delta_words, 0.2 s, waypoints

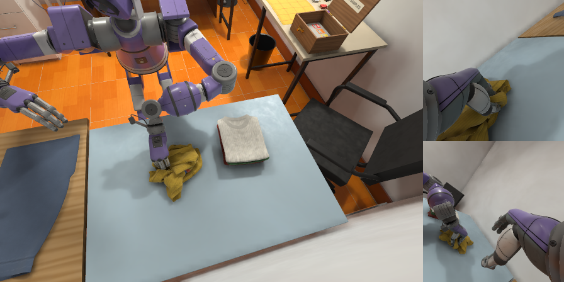R -434 496 329, 52 82 -24, 74 -57 -35, 70, tips 15 5 124, 21 89 125, 4 89 125, -12 89 122. L -174 737 293, 4 98 -21, -21 21 96, 5, tips 15 -32 125, 21 -51 126, 3 -52 126, -13 -49 122. Base. Camera 758, 3 88 48, 100 -4 0

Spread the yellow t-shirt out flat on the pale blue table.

R right 0 close 1t500500500i500500500m501501500r500500500 L right 1 up 5 away 1 tipaway 0 close 5t501484495i499510496m501504498r500502499 B500500500
